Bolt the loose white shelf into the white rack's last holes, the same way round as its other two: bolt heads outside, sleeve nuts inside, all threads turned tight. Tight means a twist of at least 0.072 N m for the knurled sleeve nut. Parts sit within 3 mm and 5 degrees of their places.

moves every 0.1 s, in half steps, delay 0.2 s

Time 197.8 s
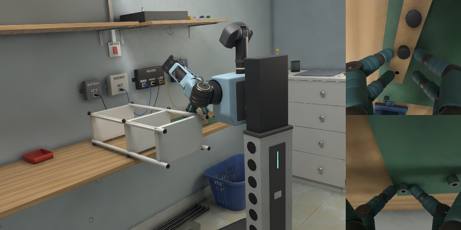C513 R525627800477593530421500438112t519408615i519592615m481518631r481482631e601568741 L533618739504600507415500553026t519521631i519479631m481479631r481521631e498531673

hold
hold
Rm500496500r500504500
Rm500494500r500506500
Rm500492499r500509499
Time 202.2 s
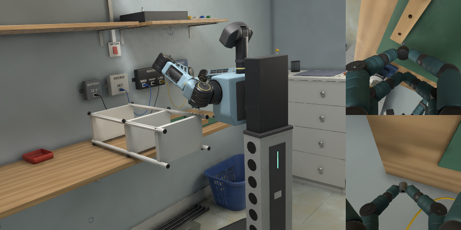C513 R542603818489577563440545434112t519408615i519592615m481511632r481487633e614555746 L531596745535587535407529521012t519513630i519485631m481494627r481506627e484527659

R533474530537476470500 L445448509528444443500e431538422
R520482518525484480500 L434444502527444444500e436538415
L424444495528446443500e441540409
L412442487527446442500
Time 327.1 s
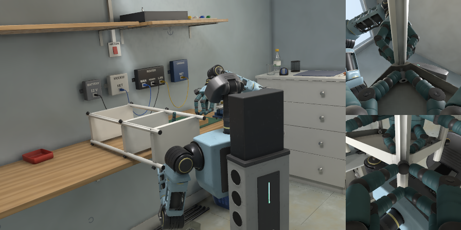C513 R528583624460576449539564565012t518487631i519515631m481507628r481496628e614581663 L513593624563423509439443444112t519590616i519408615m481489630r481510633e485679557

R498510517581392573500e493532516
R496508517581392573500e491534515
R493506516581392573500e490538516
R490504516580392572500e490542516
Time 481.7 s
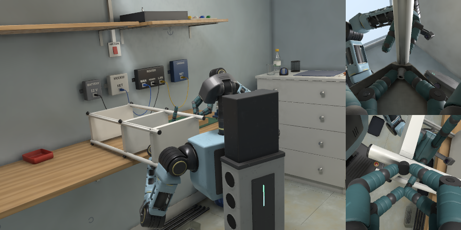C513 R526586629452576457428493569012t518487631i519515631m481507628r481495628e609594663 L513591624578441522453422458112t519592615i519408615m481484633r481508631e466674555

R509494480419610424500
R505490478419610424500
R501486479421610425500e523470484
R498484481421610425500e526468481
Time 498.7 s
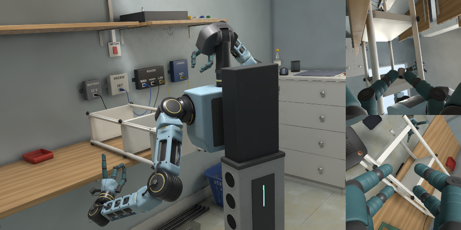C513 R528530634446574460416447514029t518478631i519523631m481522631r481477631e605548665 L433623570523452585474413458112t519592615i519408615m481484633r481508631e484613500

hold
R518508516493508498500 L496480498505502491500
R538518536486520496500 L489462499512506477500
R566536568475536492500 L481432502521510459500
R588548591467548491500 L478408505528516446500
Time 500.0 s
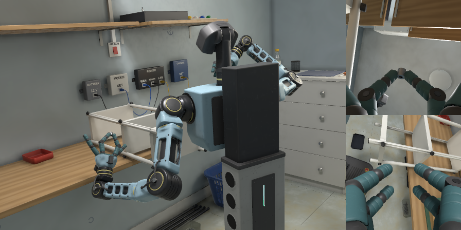C513 R557546665427561469443472577029t518478631i519523631m481522631r481477631e646562647 L425585577504420560420462454112t519592615i519408615m481484633r481508631e482613501

L494368603510550474500
L500374611503550479500
L508382620494550484500
L516390627489552486500
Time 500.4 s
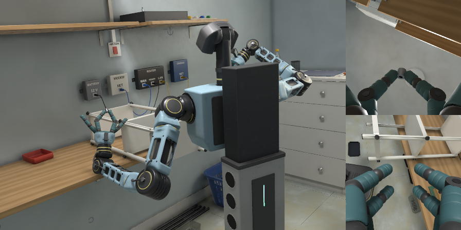C513 R562549669425560472451477584029t518478631i519523631m481522631r481477631e649562644 L423564591505414551405480475112t519592615i519408615m481484633r481508631e469614507

L523400632479552487500
L531408635471552487500e382438558
L539418639463552486500
L546428641456552484500
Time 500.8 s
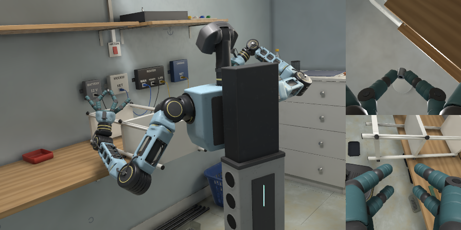C513 R562549669425560472451477584029t518478631i519523631m481522631r481477631e649562644 L425548611513416553401487503112t519592615i519408615m481484633r481508631e451609517

L552442636452550482500
L556454628448548481500
L558468615447542479500
L557478604447538476500
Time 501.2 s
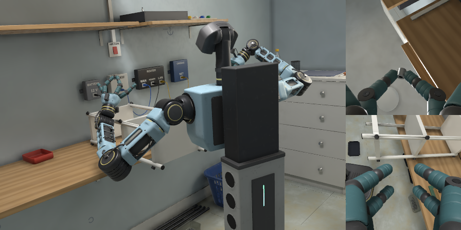C513 R562549669425560472451477584029t518478631i519523631m481522631r481477631e649562643 L434536635524429566407502536112t519592615i519408615m481484633r481508631e436597527

L555488592447534473500
L556496584449532472500
L555502576449530472500
L554506569450528471500
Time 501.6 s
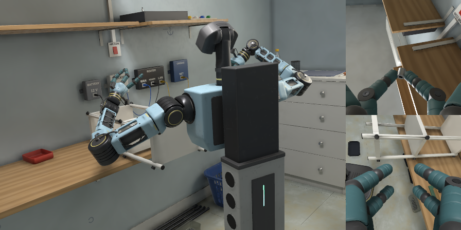C513 R562549669425560472451477584029t518478631i519523631m481522631r481477631e649562643 L442534649530442576416522550112t519592615i519408615m481484633r481508631e429586535

L552510563452526470500
L553514558452524467500
L552518553452524467500
L550522552452524464500
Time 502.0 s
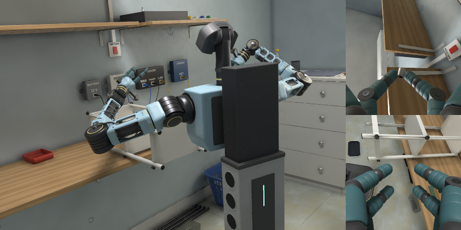C513 R562549669425560472451477584029t518478631i519523631m481522631r481477631e649562643 L452535662535459585432551553112t519592615i519408615m481484633r481508631e425577541

L549526548452524464500
L547528544454522463500
L540526537459518466500
L534522529467514473500
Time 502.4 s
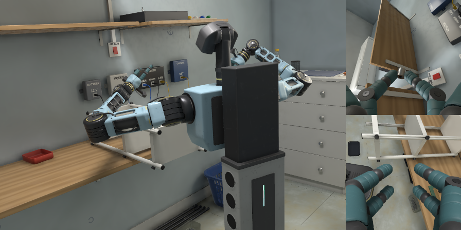C513 R562549669425560472451477584029t518478631i519523631m481522631r481477631e649562643 L460540670540474588451575545112t519592615i519408615m481484633r481508631e424568547

L521514516479510484500
hold
L504502502
hold
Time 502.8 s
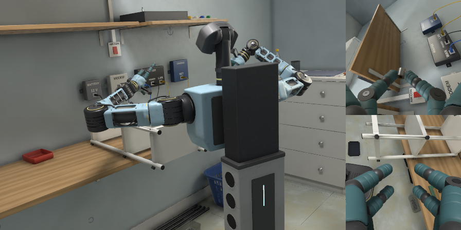C513 R562549669425560472451477584029t518478631i519523631m481522631r481477631e649562643 L464542674543481588462585536112t519592615i519408615m481484633r481508631e424562551

hold
hold
hold
hold
hold
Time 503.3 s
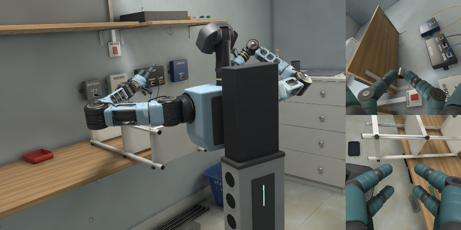C513 R562549669425560472451477584029t518478631i519523631m481522631r481477631e649562643 L464543674543482588463586535112t519592615i519408615m481484633r481508631e424562551

R497498497
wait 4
B501498501
B504492504
B509483509
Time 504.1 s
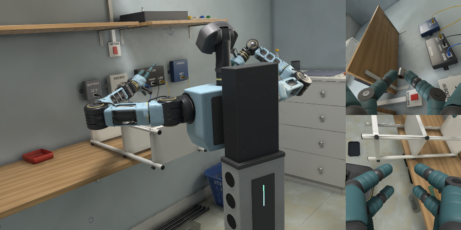C513 R561549669425560472451477584029t518478631i519523631m481522631r481477631e649562644 L464543674543482588463586535112t519592615i519408615m481484633r481508631e424562551

B514474514
B519465518
B523457521
B527451525
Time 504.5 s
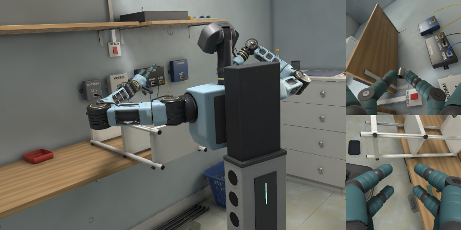C513 R563549675426560470448477582029t518478631i519523631m481522631r481477631e652562656 L465543678541482590462586535112t519592615i519408615m481484633r481508631e430562556

R504500499 B529446528
B532442531
B534438533
B536436534
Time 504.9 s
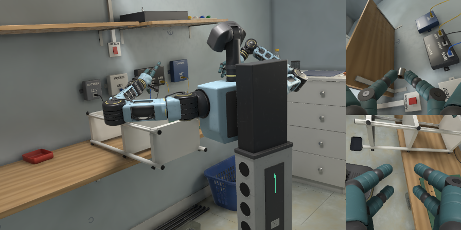C513 R568549698429560464441477578029t518478631i519523631m481522631r481477631e658562684 L470543693533482593459586531112t519592615i519408615m481484633r481508631e444562566

B536436533
B535437533
B533439532
B531443530
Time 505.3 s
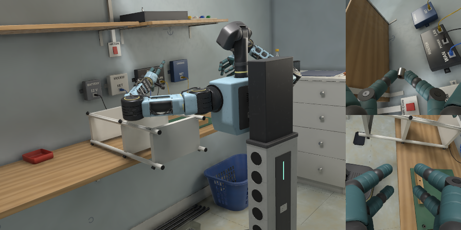C513 R571549725432560457434477572029t518478631i519523631m481522631r481477631e661562718 L474543710524482595456586527112t519592615i519408615m481484633r481508631e460562581

B529448527
B525454524
B521460521
B517468516
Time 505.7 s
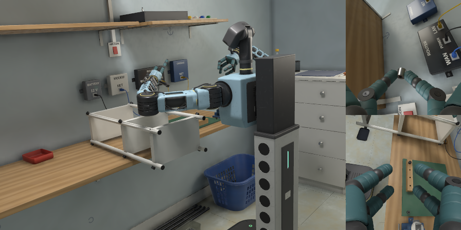C513 R572549744436560453429477567029t518478631i519523631m481522631r481477631e662562747 L476543722517482597454586524112t519592615i519408615m481484633r481508631e473562594

B513477512
B507486507
hold
hold
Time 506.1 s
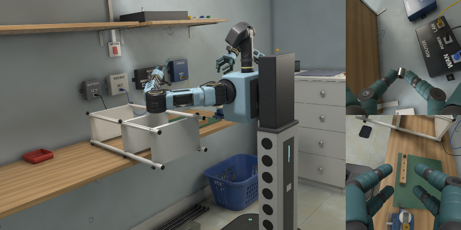C513 R571549757438560450426477564029t518478631i519523631m481522631r481477631e662562760 L477543731513482598453586522112t519592615i519408615m481484633r481508631e478562600

hold
hold
hold
hold
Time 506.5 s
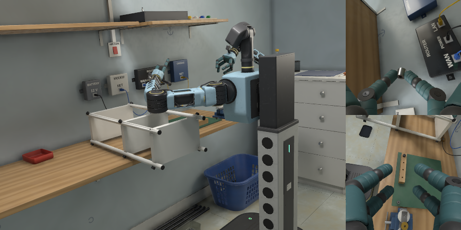C513 R571549756438560450426477564029t518478631i519523631m481522631r481477631e662562760 L477543729513482598454586522112t519592615i519408615m481484633r481508631e478562600

hold
hold
hold
hold
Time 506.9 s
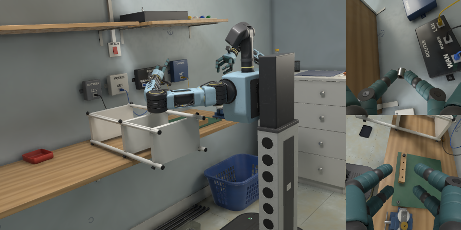C513 R571549756438560450426477564029t518478631i519523631m481522631r481477631e662562760 L477543730513482598453586522112t519592615i519408615m481484633r481508631e478562600

R511508514494510499500 L513508510495502488500
R525516534489520499500 L528518521490506475500
R542532561479536497500 L546532537482510456500
R559542581472548494500 L561542549475514441500
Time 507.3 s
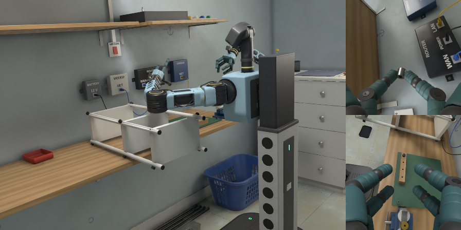C513 R573550759435559451430480568029t518478631i519523631m481522631r481477631e664561759 L479544732513484598460590520112t519592615i519408615m481484633r481508631e478561601

R569552596468556495500 L566552555471516430500
R574556600466560497500 L564560556472518425500
R577558600467562501500 L556566552472518422500
R576556596468562503500 L551568549475520422500
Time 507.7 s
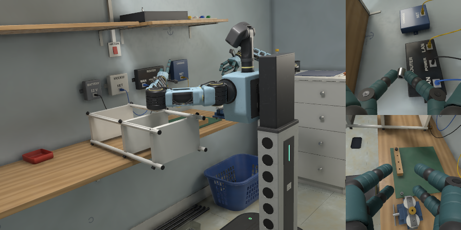C513 R581557771425553460449492585029t518478631i519523631m481522631r481477631e677555748 L487551739517492598491599509112t519592615i519408615m481484633r481508631e477559608

R567550582474556503500 L544572547474520421500
R555540564478544502500 L538574546475520422500
R536526540487530500500 L534580547472520422500
L529586548468518423500
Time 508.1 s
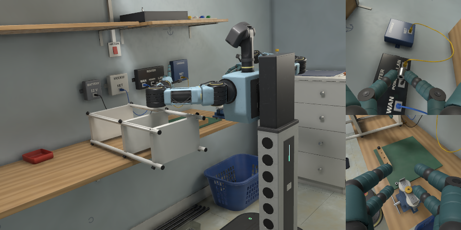C513 R592565786414546477478507597029t518478631i519523631m481522631r481477631e684549738 L496564748526498596537592492112t519592615i519408615m481484633r481508631e476559617

L529590548465514425500
R502500499500502500500 L532594549459510428500
L536598548451504431500
L541600547447500435500
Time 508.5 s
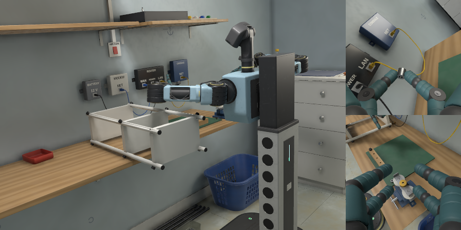C513 R594567789413546481483509598029t518478631i519523631m481522631r481477631e685548736 L501578756534504594569567472112t519592615i519408615m481484633r481508631e477557629

L545596543442494439500
L549592540439488444500
L548582533437482448500
L544574526438478453500
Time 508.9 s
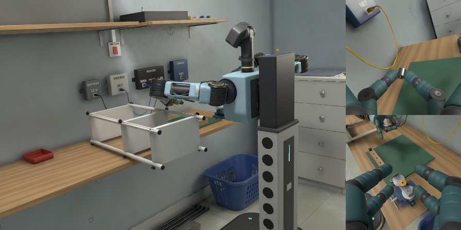C513 R594567789413546481483509598029t518478631i519523631m481522631r481477631e685548736 L508594763536521591586530459112t519592615i519408615m481484633r481508631e481553641

L534568516450480464500
L522566508465484477500
L511570501481490487500
L506572498
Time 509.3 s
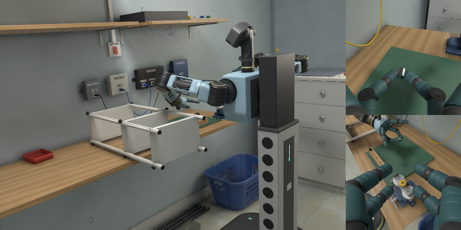C513 R594567789413546481483509598029t518478631i519523631m481522631r481477631e685548736 L513604766534537587592504462112t519592615i519408615m481484633r481508631e487547651

L503564497
L503552497
L502532496
L500516497
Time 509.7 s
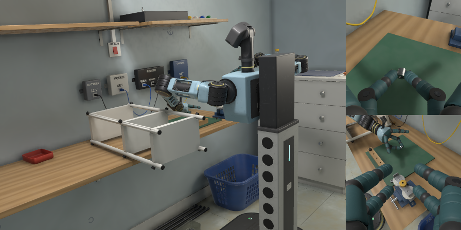C513 R594567788413546481483509598029t518478631i519523631m481522631r481477631e685548736 L513614766533539586593500464112t519592615i519408615m481484633r481508631e487555653

hold
L500500497
hold
hold
hold
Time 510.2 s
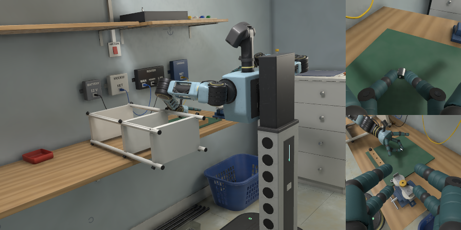C513 R594567789413546481483509598029t518478631i519523631m481522631r481477631e685548736 L513616766533539586593501464112t519592615i519408615m481484633r481508631e487557653

hold
R499498496 L499498496
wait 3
L500502497
L500508497
L500516497
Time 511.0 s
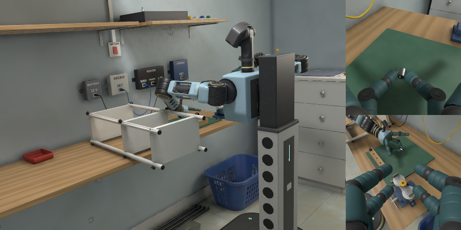C513 R594567788413546481483509598029t518478631i519523631m481522631r481477631e685548736 L513616766533539586593501464112t519592615i519408615m481484633r481508631e486557653

L500522497
L500522497
L500518497
L500516497500498500500
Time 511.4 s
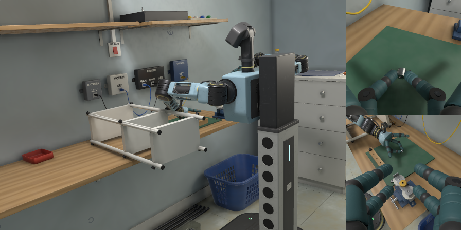C513 R594567788413546481483509598029t518478631i519523631m481522631r481477631e685548736 L513619766533539586593500464112t519592615i519408615m481484633r481508631e487559653

L500514497
L500510497
L500508497
hold
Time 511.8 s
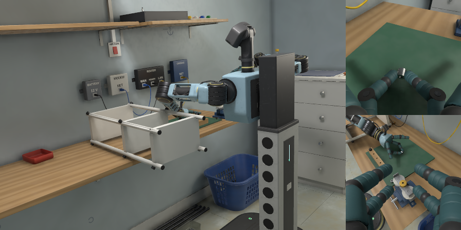C513 R594567788413546481483509598029t518478631i519523631m481522631r481477631e685548736 L513622766532539586594500465112t519592615i519408615m481484633r481508631e486561653

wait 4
L500500497
hold
hold
hold
Lm500498500r500509500
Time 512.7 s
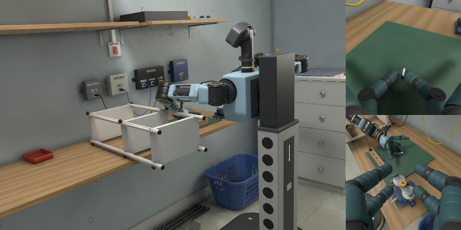C513 R594567788413546481483509598029t518478631i519523631m481522631r481477631e685548736 L513623766532539586594500465112t519592615i519408615m481484633r481508631e486562653

Lm500497500r500508499
Lm500495500r500508498
Lm500495500r500508499
Lr500503500
Lm500499501r500501501
